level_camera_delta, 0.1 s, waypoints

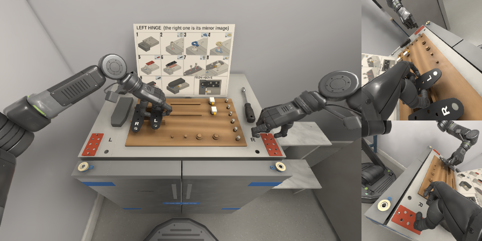R 291 420 282, -1 100 -5, -100 -1 -1, 30, tips 16 16 107, 16 78 108, 6 44 74, -10 41 66, -21 39 59. L -93 415 376, 0 100 0, -100 0 -1, 25, tips 17 -19 107, 16 -75 108, 7 -45 62, -10 -43 56, -22 -42 51. Base. Head 0 43. Camera 464, 0 76 65, 100 0 0

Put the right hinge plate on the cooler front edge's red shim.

R442498512502501500501t500499501i500500500m500500499r500500500l500500500 L473484485499501500485t500491497i501509497m500500500r500500500l500500500 B500500500
